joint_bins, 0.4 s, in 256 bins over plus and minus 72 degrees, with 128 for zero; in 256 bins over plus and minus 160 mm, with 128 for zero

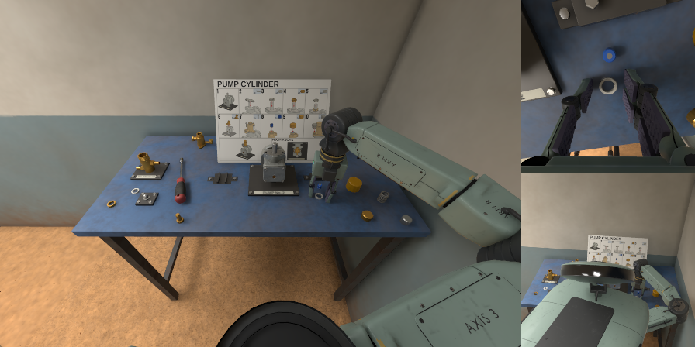R joints 61 99 -83 110 -79 93 45, 685 -38 18, 0 0 -100, 9 -100 0, 40. Torso joints 559. Base. Camera 235 24 493, 70 21 -69, 29 -96 0

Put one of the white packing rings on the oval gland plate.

128 128 128 128 128 128 129 39 128 128 128 128
